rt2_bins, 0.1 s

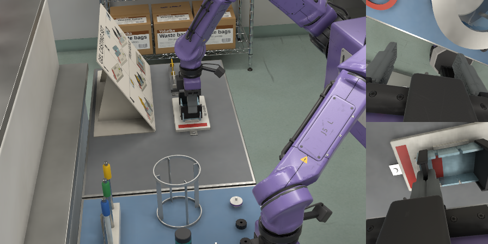R 404 -459 55, 0 0 -100, -22 -98 0, 5. L 521 388 226, 0 0 -100, 0 -100 0, 94. Base. Camera 851 1001 1046, -23 -79 -56, -95 30 -4

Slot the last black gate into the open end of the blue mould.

0 128 128 128 128 128 128 206 128 128 128 128 128 128 0 128 128 128
